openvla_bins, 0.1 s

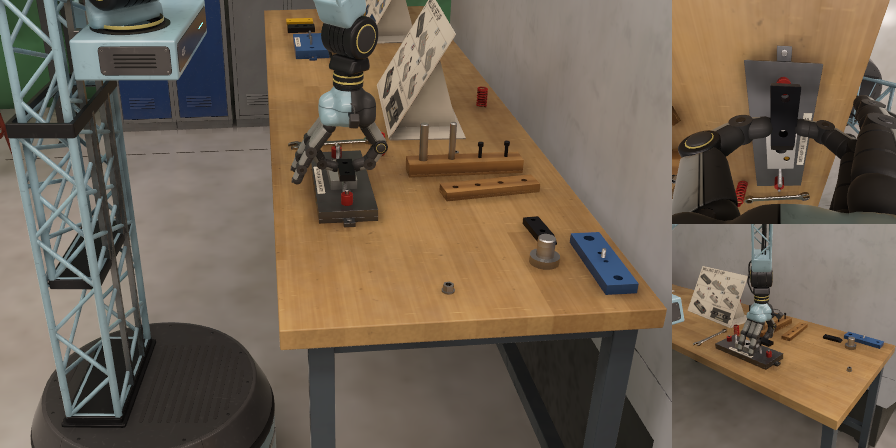R 18 -112 1696, -3 89 45, -100 1 -9, 25, tips 0 -26 157, 30 99 175, 0 23 159, -30 99 175. Base. Camera 775, -1 -89 -47

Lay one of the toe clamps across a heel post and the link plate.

128 131 130 128 128 128 17 128 128 128 128 128 128 128 128 128 128 128 128 128 128 128
